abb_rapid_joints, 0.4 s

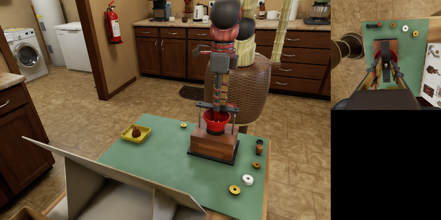R joints 1 15 27 85 0 53 -88, 629 -10 1047, 0 0 -100, 100 -5 0, 25. Torso joints 254. Camera 1267 78 1399, -79 -35 -51, -38 93 -5
MoveAbsJ [1.1,14.7,26.9,85.1,0.2,53.1,-88.5], vmax, fine, tool0;
g_MoveTo 25.5;
Set_torso [254.4];

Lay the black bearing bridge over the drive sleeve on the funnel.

MoveAbsJ [1.1,14.9,27.1,85.2,0.1,52.6,-88.5], vmax, fine, tool0;
g_MoveTo 16.9;
